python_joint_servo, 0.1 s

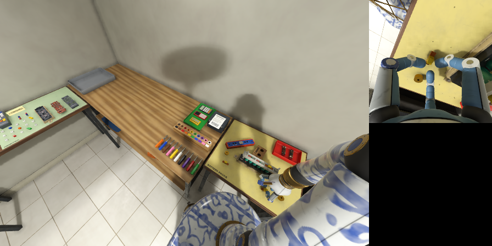R joints -3 23 -16 137 16 22 -32, 363 -64 805, 0 0 -100, 100 8 0, 22, tips 0 -19 132, 16 9 132, -17 9 132. Torso joints 486. Base. Camera 2 196 1505, 51 38 -77, 59 -81 0
arm.servo_j([-0.047, 0.394, -0.278, 2.394, 0.284, 0.378, -0.555])
arm.gripper.move(0.022)
arm.move_thumb(0.000, -0.019, 0.132)
arm.move_index(0.016, 0.009, 0.132)
arm.move_middle(-0.017, 0.009, 0.132)
torso.move(0.486)
base.move(0.000, 0.000, 0.000)

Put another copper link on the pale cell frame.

arm.servo_j([-0.020, 0.426, -0.248, 2.395, 0.300, 0.344, -0.589])
arm.move_middle(-0.016, 0.009, 0.132)
